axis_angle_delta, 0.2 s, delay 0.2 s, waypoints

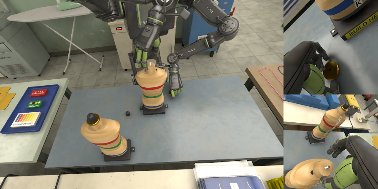R 429 -116 359, 0 0 -100, 54 -84 0, 55, tips 14 12 124, 24 82 125, 6 82 126, -10 40 65, -21 39 58. L 361 29 -1, 1 0 -100, -97 24 -1, 33, tips 15 -13 109, 15 -80 110, 6 -43 74, -10 -40 66, -21 -39 60. Base. Camera 881 -232 738, -62 8 -78, 27 96 -11

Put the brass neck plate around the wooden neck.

right position: -0.2 -8.2 1.0; rotation: 0.00 0.00 1.00 12.9; gripper: 5.5; thumb: 0.0 0.0 0.0; index: 0.0 0.1 0.0; middle: 0.0 0.0 0.0; ring: 0.0 0.0 0.0; little: 0.0 0.0 0.1
left position: 0.0 0.0 -0.3; rotation: -0.33 -0.55 -0.76 0.4; gripper: 3.3; thumb: 0.0 0.0 0.1; index: 0.0 -0.1 0.0; middle: 0.0 0.0 0.0; ring: 0.0 -0.1 -0.1; little: 0.0 0.0 0.0
base: 0.0 0.0 0.0
